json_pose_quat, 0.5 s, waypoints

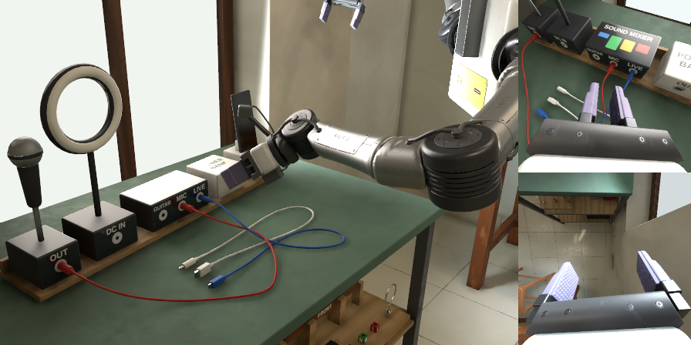R 351 -448 359, 32 30 -90, 85 -51 13, 94. L 620 258 127, 83 -6 -55, -22 -95 -23, 22. Base. Camera 526 1212 529, 4 -92 -38, -100 -4 0
{"right": {"position": [0.351, -0.448, 0.359], "rotation": [0.051, -0.839, -0.495, -0.221], "gripper": 0.094}, "left": {"position": [0.620, 0.258, 0.127], "rotation": [0.050, -0.867, 0.154, -0.472], "gripper": 0.022}, "base": [0.000, 0.000, 0.000]}

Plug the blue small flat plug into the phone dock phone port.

{"left": {"position": [0.608, 0.339, 0.107], "rotation": [0.061, -0.856, -0.132, -0.496]}}
